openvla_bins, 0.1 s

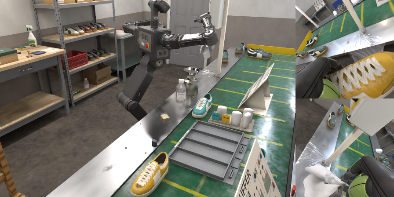R 508 -480 2022, 0 90 43, 73 -29 62, 0, tips 14 39 125, 21 51 126, 6 51 126, -12 47 122, -28 49 109. L 184 -572 2431, 1 90 43, -100 0 3, 74, tips 14 0 124, 21 -89 125, 4 -89 126, -12 -89 122, -27 -90 109. Base. Camera 837, -1 -90 -43

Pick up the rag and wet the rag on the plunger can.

127 128 127 128 128 128 0 128 128 128 128 128 128 128 128 128 128 128 128 128 128 128 127 128 127 128 128 128 157 128 128 128 128 128 128 128 128 128 128 128 128 128 128 128 111 128 120
